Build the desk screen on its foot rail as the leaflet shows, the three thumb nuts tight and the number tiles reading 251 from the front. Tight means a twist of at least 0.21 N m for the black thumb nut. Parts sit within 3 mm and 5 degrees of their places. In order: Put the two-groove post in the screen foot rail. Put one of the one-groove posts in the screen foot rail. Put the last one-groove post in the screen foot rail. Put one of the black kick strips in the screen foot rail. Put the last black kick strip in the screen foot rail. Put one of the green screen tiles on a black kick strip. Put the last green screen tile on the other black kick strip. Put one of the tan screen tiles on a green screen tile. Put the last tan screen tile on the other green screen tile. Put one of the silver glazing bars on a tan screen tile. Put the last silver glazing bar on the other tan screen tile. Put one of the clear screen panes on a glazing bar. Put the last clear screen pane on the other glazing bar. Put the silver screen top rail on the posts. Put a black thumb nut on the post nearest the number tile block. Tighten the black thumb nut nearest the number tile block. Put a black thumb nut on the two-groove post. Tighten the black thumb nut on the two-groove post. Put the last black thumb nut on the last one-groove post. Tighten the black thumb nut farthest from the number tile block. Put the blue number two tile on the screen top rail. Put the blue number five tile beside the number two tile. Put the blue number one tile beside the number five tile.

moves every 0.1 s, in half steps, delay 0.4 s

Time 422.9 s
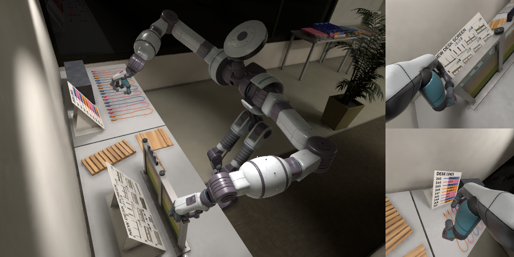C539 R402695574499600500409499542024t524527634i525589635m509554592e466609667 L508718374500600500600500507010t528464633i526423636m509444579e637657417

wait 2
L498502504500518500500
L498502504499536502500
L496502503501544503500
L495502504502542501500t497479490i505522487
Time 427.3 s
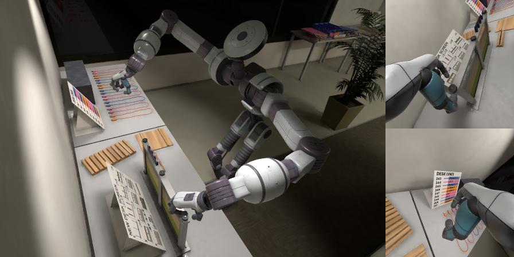C539 R402695574499600500409499542024t524527634i525589635m509554592e466609667 L508711374500600500596500472065t526493652i526384654m506431635e630657416

hold
hold
L491474527500496500500t500494502i500502501m500501500e511484501
L481452558500490500500t500490501i500505501m500505500
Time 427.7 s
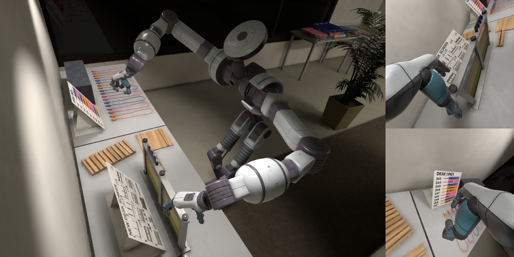C539 R402695574499600500409499542024t524527634i525589635m509554592e466609667 L508711374500600500596500472119t522513652i533371654m509373655e630657415

L470450593500486500500t500487501i500508501m500508500
L466476609500484500500t500489500i501509500m500510500
L463492616500482500500t500490500i501510500m500511500
L464496614500482500500t500490500i500510500m500511500e504492505
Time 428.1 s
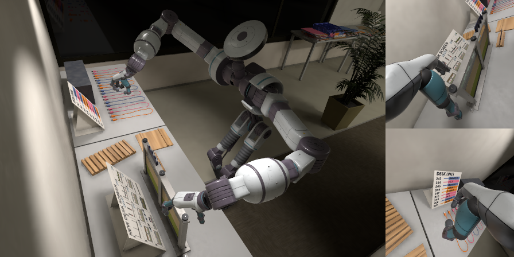C539 R402695574500600500409499542024t524527634i525589635m509554592e466609667 L506709377499600500597501474119t521511653i533372654m509371655e632655416

L462494613500482500500t500489500i500510500m500511500e496486500
L463494616500482500500t500489500i500510500m500511500e487484500
L463496616502480501500t500490500i500510500m500511500e479486498
L463494616502480501500t500491500i500511500m500510500e470484498
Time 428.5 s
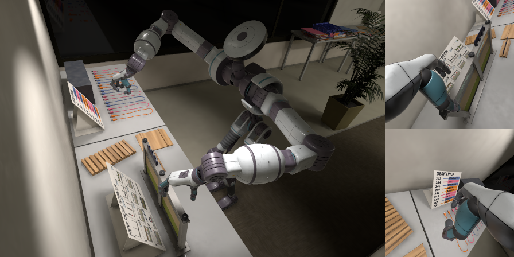C539 R402695575500600500409499542024t524527634i525589635m509554592e466609668 L499703399500600500599500486091t521496653i534384655m509384655e634654416

L463492616502482501500t500492500i500511500m500510500e463482497
L463496616500482500500t500492500i500511500m500511500e447480498
L461494615499482502500t500492500i500511500m500511500e440478498
L461496615500482500500t500491500i500511500m500511500e433476499
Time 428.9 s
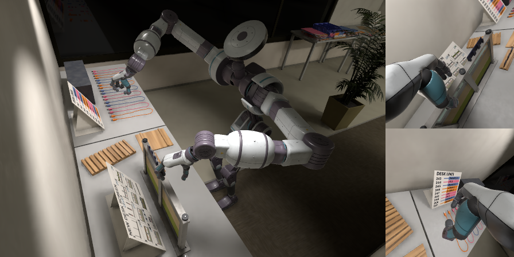C539 R402695575500600500409499542024t524527634i525589635m509554592e466609667 L492702422500600500600500499065t521482653i534398655m509398655e630650416

L463498616500482500500t500490500i500511500m500511500e425474502
L463500616500482500500t500490500i500506500m500505500e413468507
L463498616500482500500t500496500i500506500m500505500e407468510
L463500616500482500500t500496500m500504500e397466517
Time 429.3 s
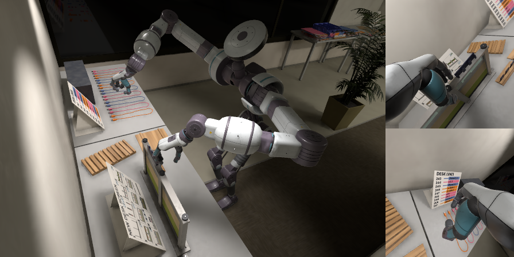C539 R402695574500600500409499542024t524527634i525589635m509554592e466609667 L484701445500600500599500512041t521473654i534412655m509411655e618646416

L461502615500480500500t501493498i499506499m500505499e390468522
L461506615500480500500t500499500i500501500m500501500e381470531
L463514616500482500500t500501500i500499500e378480536
L464522614500482500500e377484542
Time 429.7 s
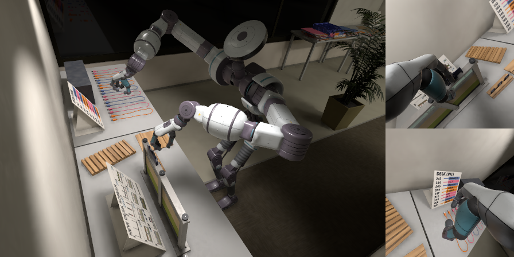C539 R402695574499600500409499542024t524527634i525589635m509554592e466609667 L476701468500600500597500525022t521463654i534421655m509420655e599640418

L462530609499484502500e379490548
L467542598499484502500e386496551
L479576566500490500500e414526536
L489602530e446548517
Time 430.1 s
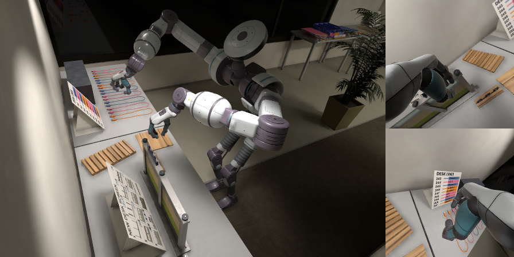C539 R402695574499600500409499542024t524527634i525589635m509554592e466609667 L469703491500600500593500537018t522461653i534423655m509422655e575635425

L497618505e471562503
L501622498502500501500e477570501
L501622498e482570500
L502624501e480572503
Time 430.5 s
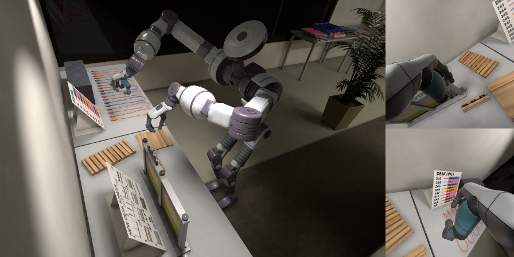C539 R401695575500600500409499542024t524527634i525589635m509554592e466609667 L463714508500600500589500546019t522462653i534423655m509422655e557639432

L499620502e481570506
L500618500e483572507
L498586499e488552505
L501552498
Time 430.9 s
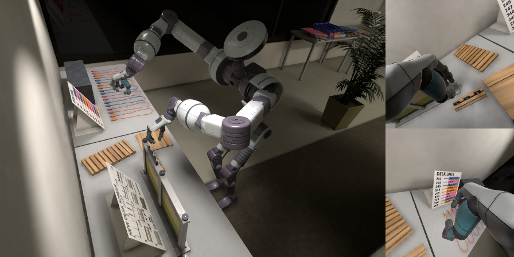C539 R402695574499600500409499542024t524527634i525589635m509554592e466609667 L463738508500600500589500546019t522462653i534423655m509422655e553652432

L502522501
L502510501
hold
hold
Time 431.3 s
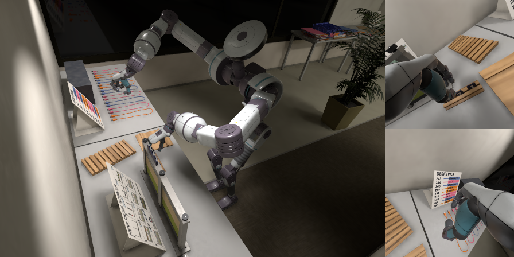C539 R401695574500600500409499542024t524527634i525589635m509554592e466609667 L462759509500600500589500546019t522462653i534423655m509422655e550663434

hold
hold
L500516500500498500500
L500532500499498502500
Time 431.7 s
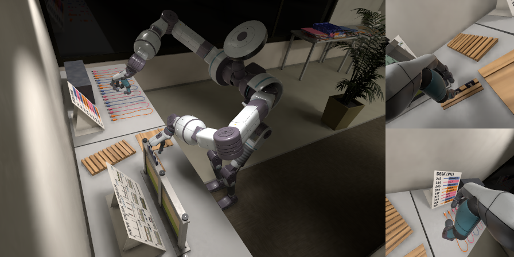C539 R402695575499600500409499542024t524527634i525589635m509554592e466609667 L462761509500600500589500546019t522462653i534423655m509422655e550664434

L500544500e496526503
L498540499e495522504
L498532499e495516504
L502524501
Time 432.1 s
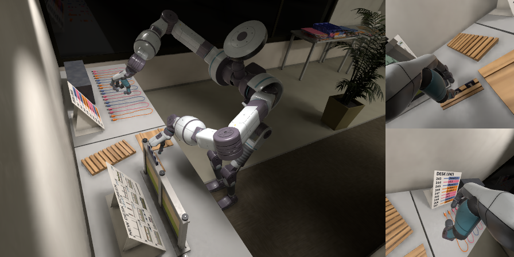C539 R402695574499600500409499542024t524527634i525589635m509554592e466609667 L462764509500600500588500547019t522462653i534423655m509422655e549666434

L502512501
hold
hold
hold
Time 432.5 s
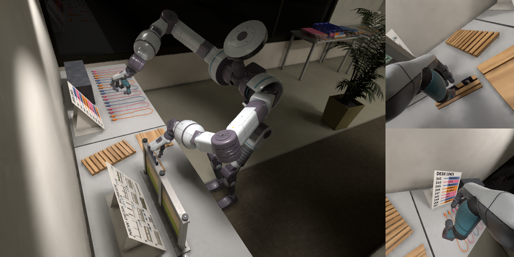C539 R402695574500600500409499542024t524527634i525589635m509554592e466609667 L462770508499600500589501547019t522462653i534423655m509422655e549670435

Lt500496500i500504500m500504500
Lt500495500i500506500m500505500
Lt500495500i500506500m500506500
Lt500495500i500506500m500506500
Lt500496500i500506500m500506500
Lt499496500i500506500m500506500
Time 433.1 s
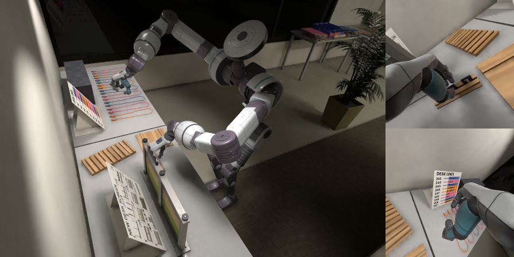C539 R402695574499600500409499542024t524527634i525589635m509554592e466609667 L462771508499600500589501547018t522461653i534423655m509423655e549671435

Lt499495500m500505500
Lt500495498i499503498m500502498
Lt501490496i499505497m499503497
Lt502485494i498507497m499506496
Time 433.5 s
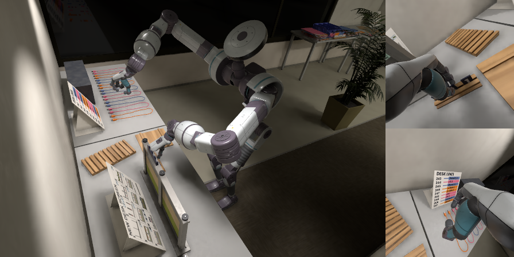C539 R402695574499600500409499542024t524527634i525589635m509554592e466609667 L462771508499600500589501547003t522455653i534432655m509432655e549671435

hold
Lt502487496
hold
hold
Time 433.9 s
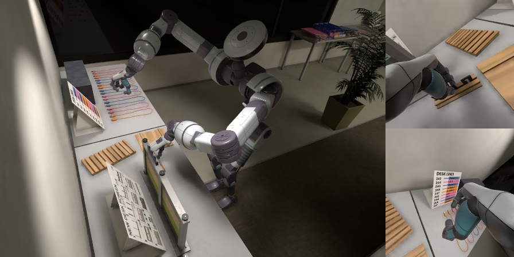C539 R402695574499600500409499542024t524527634i525589635m509554592e466609667 L462771508499600500589501547000t522453653i534433654m509433654e549671435

L500494500
L500486500
L500480500
L500472500
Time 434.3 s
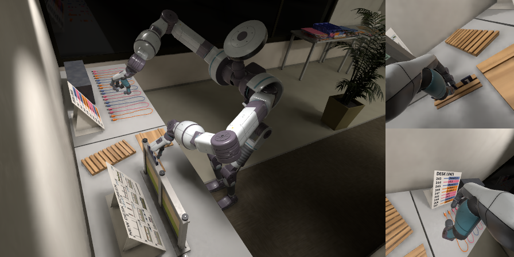C539 R402695574499600500409499542024t524527634i525589635m509554592e466609667 L462771508499600500589501547000t522453653i533433655m509433654e549671435

L501440498e509460491
L502402496e515436488
L501378494e520420488
L503376495e525424486
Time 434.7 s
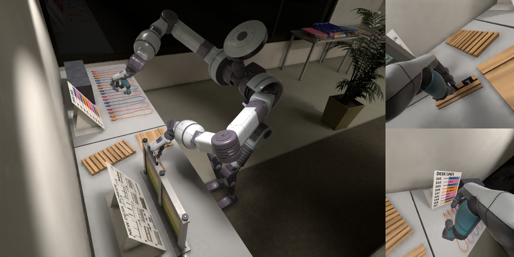C539 R402695574499600500409499542024t524527634i525589635m509554592e466609667 L462768509499600500589501546000t522453653i533433655m509433654e549669434

L503378495e526426489
L502380492e527430491
L501378489e531426491
Re500498500 L503382481e536434492
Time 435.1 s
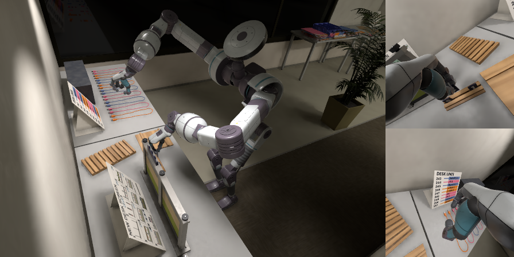C539 R402695574500600500409499542024t524527634i525589635m509554592e466609667 L463749508498600500588501547000t522453653i533433655m509433654e553655432

Re501498498 L505392455e555444481
L510412429e572462474
L513426405500500500500e590476465
L514436395499500502500e594488465
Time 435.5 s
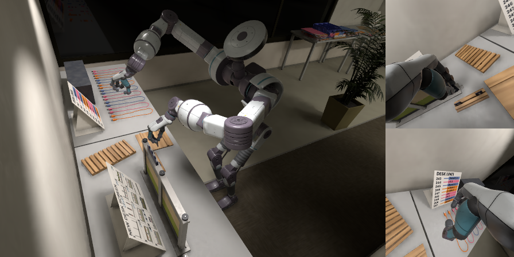C539 R402695574500600500409500542024t524527634i525589635m509554592e466608667 L463725506498600500589501546000t522453653i533433655m509433654e559641430

L514446390e592490471
L515450393499500502500
L512446394
L515452393e580506480
